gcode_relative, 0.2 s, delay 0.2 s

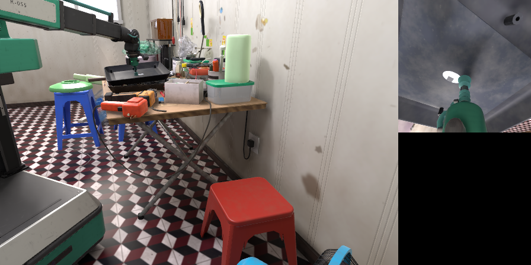R 74 749 581, -5 15 -99, 0 -99 -15, 0. Camera 938 -361 772, -39 85 -35, 91 41 0

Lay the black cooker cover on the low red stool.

G91 G1 X4.2 Y-4.4 Z31.4 A-2.8 B-0.6 C0.0 S0.0
